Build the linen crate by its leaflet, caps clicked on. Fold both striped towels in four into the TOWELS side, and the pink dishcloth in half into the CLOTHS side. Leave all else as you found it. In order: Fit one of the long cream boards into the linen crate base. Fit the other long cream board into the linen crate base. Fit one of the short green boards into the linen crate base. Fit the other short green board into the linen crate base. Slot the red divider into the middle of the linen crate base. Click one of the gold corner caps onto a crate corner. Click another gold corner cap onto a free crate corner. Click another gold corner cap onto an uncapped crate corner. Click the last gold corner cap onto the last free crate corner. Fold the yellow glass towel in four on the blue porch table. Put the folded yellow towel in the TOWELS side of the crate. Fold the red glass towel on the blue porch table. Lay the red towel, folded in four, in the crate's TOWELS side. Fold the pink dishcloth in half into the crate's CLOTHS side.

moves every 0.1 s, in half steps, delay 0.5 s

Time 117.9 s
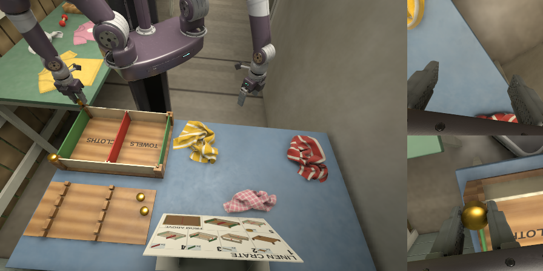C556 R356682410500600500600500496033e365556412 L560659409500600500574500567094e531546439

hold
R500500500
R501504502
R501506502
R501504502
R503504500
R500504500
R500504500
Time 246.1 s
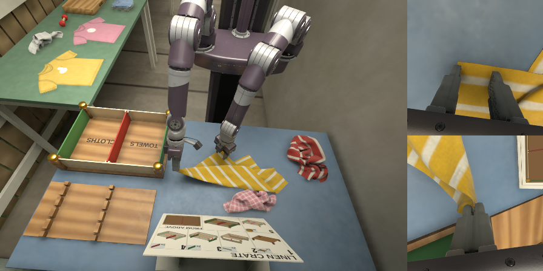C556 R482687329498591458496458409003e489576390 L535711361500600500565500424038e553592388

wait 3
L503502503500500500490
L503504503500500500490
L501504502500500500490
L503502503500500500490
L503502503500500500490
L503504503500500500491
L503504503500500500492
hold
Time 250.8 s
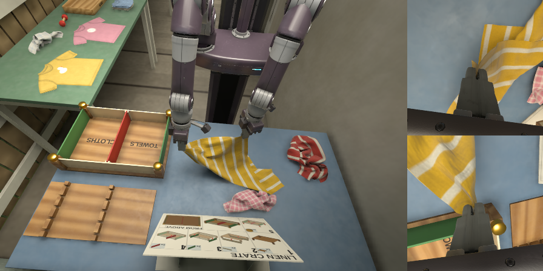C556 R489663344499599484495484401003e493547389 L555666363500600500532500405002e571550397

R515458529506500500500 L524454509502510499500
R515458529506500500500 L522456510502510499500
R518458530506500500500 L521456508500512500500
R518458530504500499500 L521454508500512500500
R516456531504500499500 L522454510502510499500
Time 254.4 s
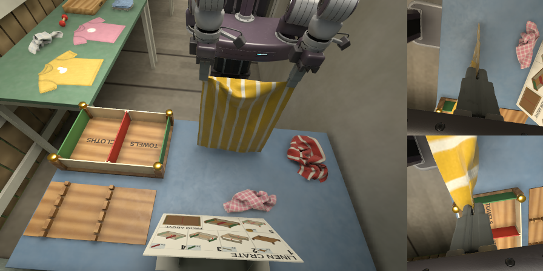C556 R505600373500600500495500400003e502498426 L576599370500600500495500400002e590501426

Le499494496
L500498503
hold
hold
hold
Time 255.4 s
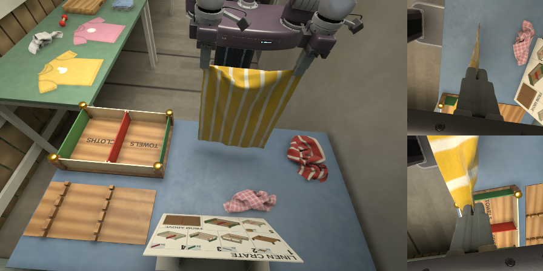C556 R505590373500600500495500400003e502488425 L576590370500600500495500400002e589492425

hold
hold
hold
hold
hold
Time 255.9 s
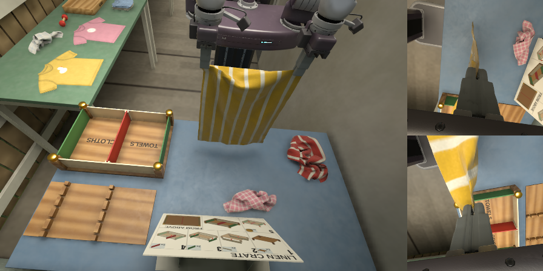C556 R505590373500600500495500400003e502488425 L576590370500600500495500400002e589492425

hold
hold
hold
hold
hold
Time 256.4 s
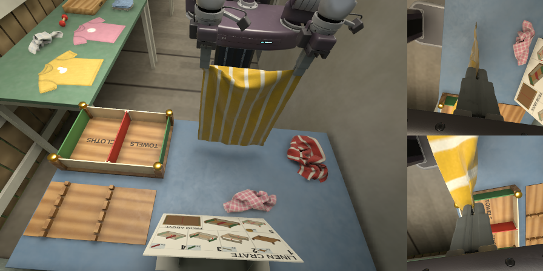C556 R505590373500600500495500400003e502488425 L576590370500600500495500400002e589492425

hold
hold
hold
hold
hold
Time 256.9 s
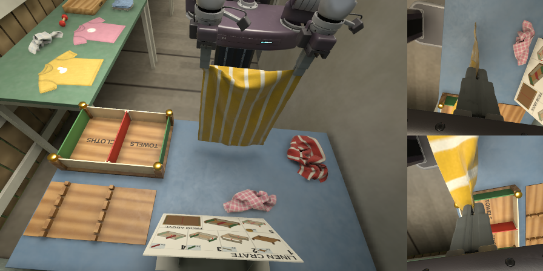C556 R505590373500600500495500400003e502488425 L576590370500600500495500400002e589492425

hold
hold
hold
hold
hold
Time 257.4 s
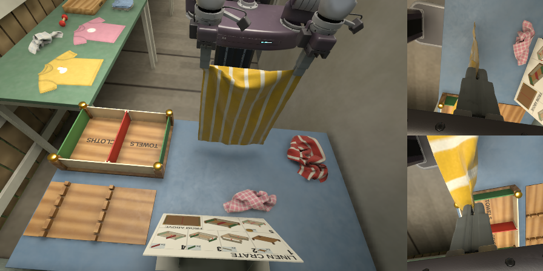C556 R505590373500600500495500400003e502488425 L576590370500600500495500400002e589492425

R501500513 L502500514
R501502526 L502502527
R502502538 L502504538
R503504548 L504506547
R502506551e500498516 L504506550e503486521
R501506550e498492528 L503506548e503482519
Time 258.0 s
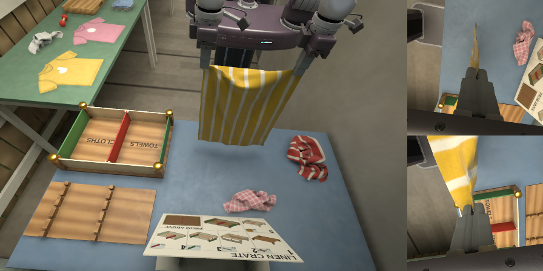C556 R505591374500600500495500400003e502488426 L576590371500600500495500400002e590492425

R501506547e499494533 L504508547e504486520
R501506547502500499500e501496534 L504508547e505490524
R501506547e499496533 L503506548e505492524
R501506550e499498535 L504506550503500500500
R501506550e499500538 L505506549e505498514
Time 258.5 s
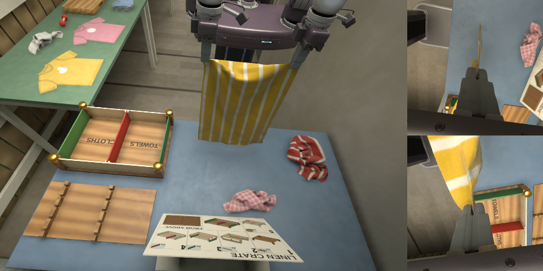C556 R506593386500600500495500400003e502485433 L577592383500600499495499400002e591488432

R503506548e499500520 L505506549e508496527
R501506547 L504508547
R503506546e497508545 L503508546e505498514
R502506538e498510531 L503504537e507500523
R500502524e499502523 L501504526
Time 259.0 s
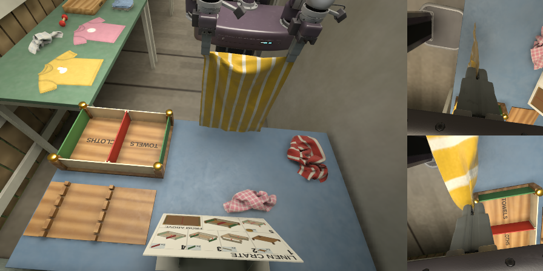C556 R506595399500600500495500400003e502485443 L578595396500600500496500400002e592486440

R501500510
R500500503
L500498497
hold
hold
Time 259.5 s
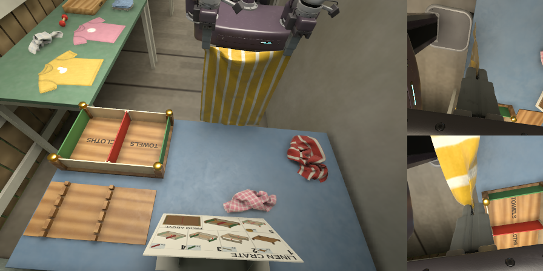C556 R506597409500600500495500400003e501485451 L579596406500600500496500400002e595486447

hold
hold
hold
hold
R500510494 L500510494
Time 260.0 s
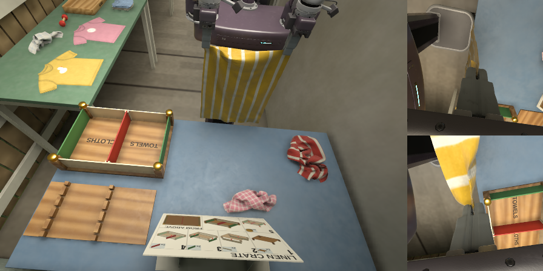C556 R506597410500600501495501400003e501485452 L579597406500600501496501400002e595486447

R501522489 L499520487
R501530480 L498530480
R499536474 L499538474
R498540470499498498500 L499538472
R498538467 L499536469
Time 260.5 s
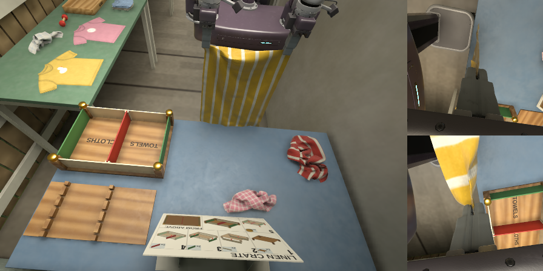C556 R506598410500600500495501400003e502485450 L579597406500600500495500400002e594486446

R499534469 L498534467
R499532466 L498532467
R499532466 L499532466
R499530466 L499532466
R499532466 L498532464
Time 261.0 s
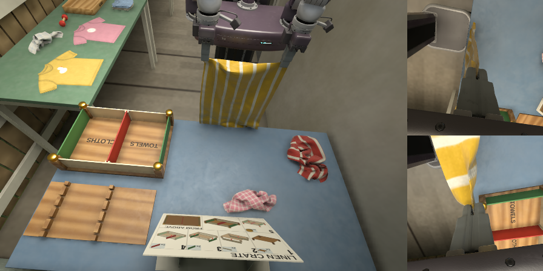C556 R506608402501600501496501400003e503489433 L578607399500600501496501400002e589489431

R498532464 L498530464
R497530466 L499530466
R498530467 L499532466
R499532469 L498532467
R499532469 L498530467
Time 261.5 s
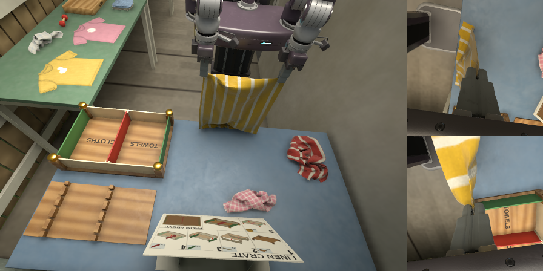C556 R505617392501600501496501400003e503496418 L578617389500600501495501400002e586496416

R499530466 L499530466
R499530466 L499530466
R498530467 L498530467
R498530467 L498530467
R499532466 L498532467
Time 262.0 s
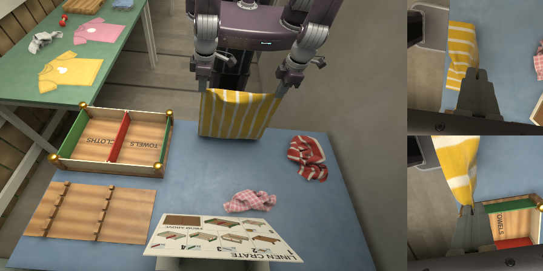C556 R505626382501600501496501400003e503504405 L577626379500600501495501400002e584504403

R499530466 L499530466
R498530467 L499530466
R498530467 L498530467
R498532467 L498530467
R498530467 L498530467
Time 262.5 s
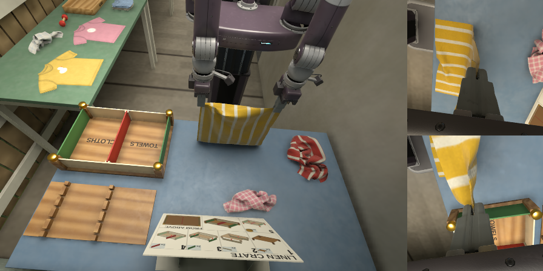C556 R505636372501600501496501400003e503513396 L577636369500600501495501400002e582514394

R499530466 L499532466
R499530466 L499532466
R499530466 L498530467
R498530467 L498530467
R498530467 L499530466
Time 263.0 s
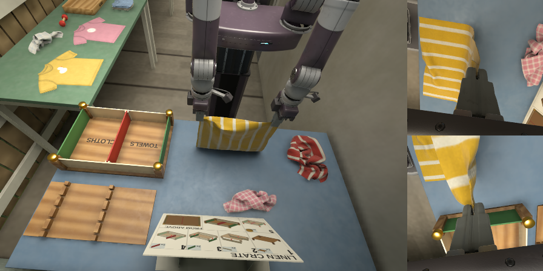C556 R504645362501600501496501400003e502523388 L576645358500600501495501400002e582524386

R498532467 L499532466
R499530466 L498530467
R499530469 L498530467
R500524476 L499524474
R500514484 L500514484
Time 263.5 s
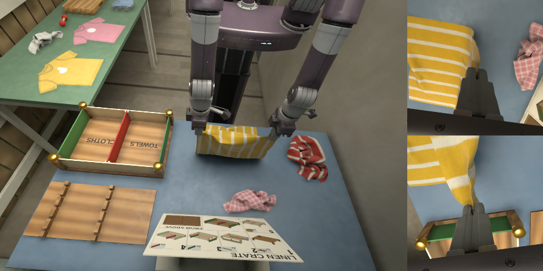C556 R504654351501600501496501400003e502534382 L576654348500600501495501400002e582535379

R500504494 L500506494
hold
R500498503
hold
hold
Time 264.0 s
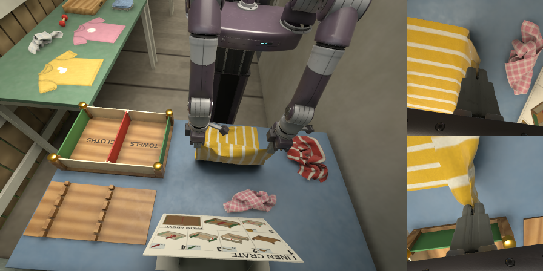C556 R503662343501600501496501400003e502544378 L575662340500600501495501400002e582544375

hold
hold
hold
hold
R502496514 L502496514
R504494526 L504492526
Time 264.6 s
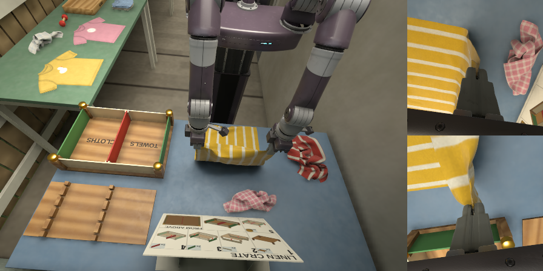C556 R503662343501600500496500400003e502544378 L575662340500600501495501400002e582545375

R506490537 L506490540
R507490547 L508492549
R508498552 L508498552
R508506549 L507504550
R506514546 L507512547
R504522544 L507520544
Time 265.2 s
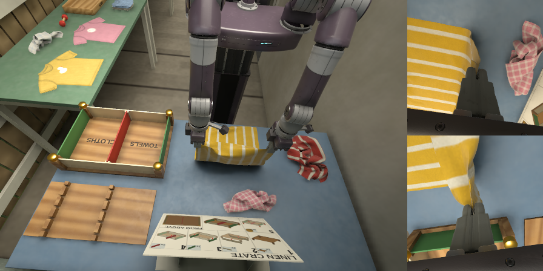C556 R504661346501600500496500400003e502542379 L576661343500600500496500400002e582542377

R506524543 L507526544
R506526540 L507526544
R506528540 L507526544
R506528543 L507528542
R504528541 L506528540
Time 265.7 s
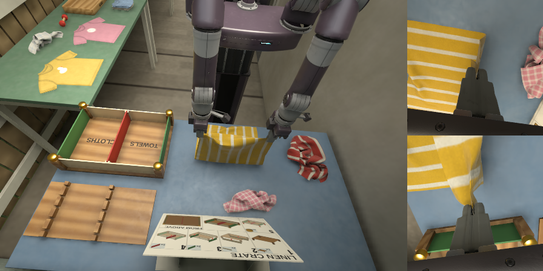C556 R505663359500600500496500400003e504540381 L578663356500600500495500400002e582540379

R505530539 L506528540
R506530537 L505530539500502500500e496528495
R505530536 L505532539
R503532537 L506534537
R505534536 L505534536
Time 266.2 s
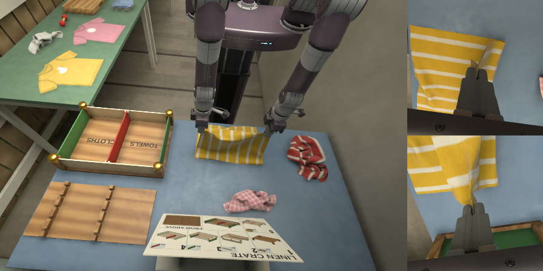C556 R507671370500600500496500400003e506546381 L580671368500600501495501400002e581545379

R503534534 L505534536
R503534534 L505534536
R503536534 L505534536
R502534533 L503534534
R503536534 L503536534
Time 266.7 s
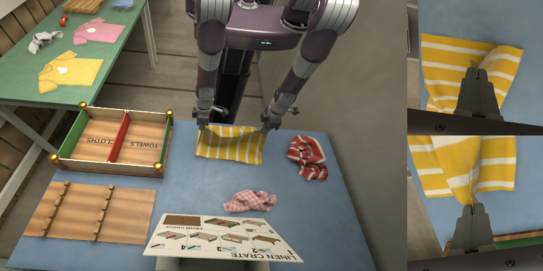C556 R508680380500600500496500400003e507555381 L581680378500600501495501400002e581554378

R502536533 L503536534
R501534531 L503536534
R501532531e486534672 L502534533
R501528526e479528686 L501528526
R499518533 L502518517
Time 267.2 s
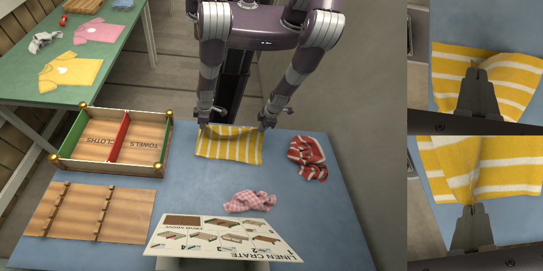C556 R509691389500600500496500400003e509566382 L582691387500600501495501400002e580565379

R499504533 L501506510
hold
L500500500
hold
hold
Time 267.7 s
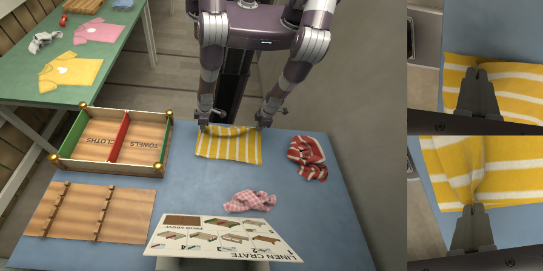C556 R509701394500600500496500400003e508574403 L583700395500600501495501400002e579575381

hold
R500500506
R498500504 L501498504
hold
hold
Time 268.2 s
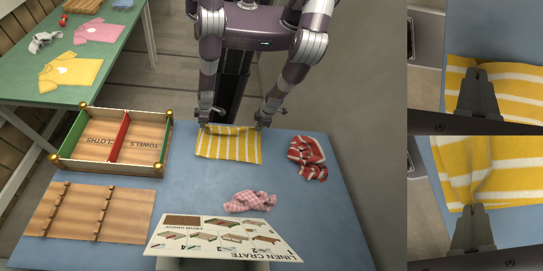C556 R509701396500600500496500400003e508574406 L583701395500600501495501400002e579576381

hold
hold
R501502507e500502484 L498502507
R501506513e501506486 L501506513
R500510516e499510498 L502510517
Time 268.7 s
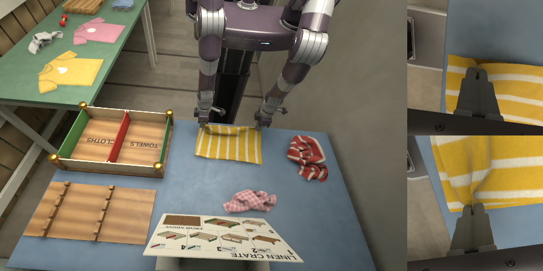C556 R509701397500600500496500400003e508575405 L583701396500600501495501400002e579576381

R500512521 L502512520
R501512523 L500514521
R500514521 L499514520
R499518517 L500516518
R500518516 L500518516
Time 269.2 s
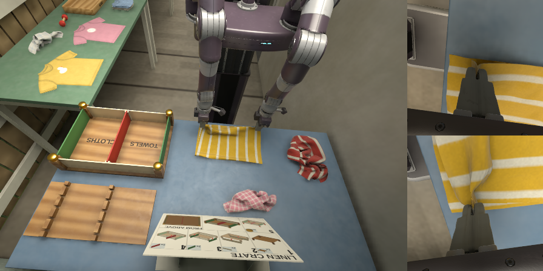C556 R509702398500600500496500400003e508576404 L583702397500600501495501400002e579577382

R501514513 L501514510
R499508508e501510486 L501508507e503506503
R500504506 L501504504
hold
hold
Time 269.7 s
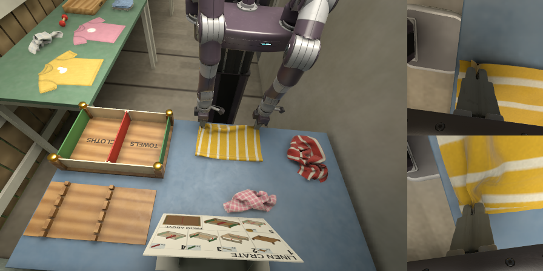C556 R509707403500600500496500400003e508580406 L583707402500600501495501400002e577583384

L500498503
hold
hold
R500498500
R502498499
